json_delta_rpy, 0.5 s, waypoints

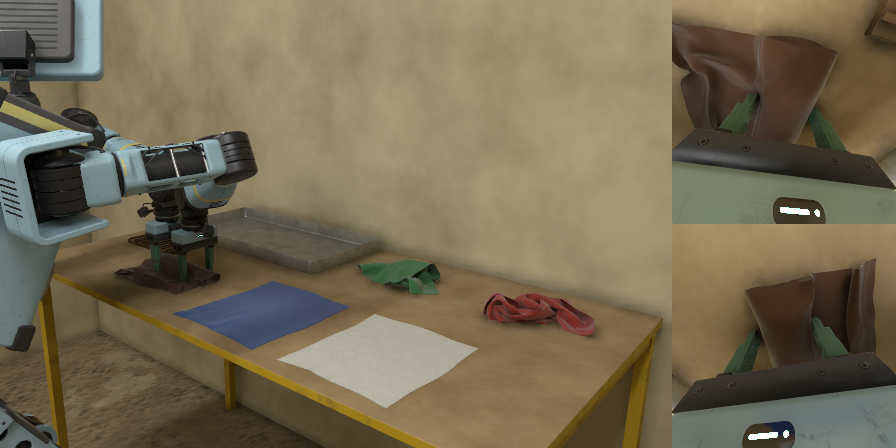R 481 -65 815, 0 0 -100, -100 0 0, 71. L 483 54 817, 0 -1 -100, 100 0 0, 73. Base. Camera -471 -1357 1366, 73 63 -26, 65 -76 1

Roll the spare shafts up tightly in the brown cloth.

{"right": {"position": {"x": 3.7, "y": 0.3, "z": -0.8}, "rotation": {"roll": 0.0, "pitch": -0.2, "yaw": 0.1}, "grip": 0.59}, "left": {"position": {"x": 2.4, "y": 0.1, "z": -0.7}, "rotation": {"roll": 0.0, "pitch": 0.0, "yaw": 0.1}, "grip": 0.58}, "base": {"forward": -0.3, "left": 0.3, "turn_left": 0.0}}
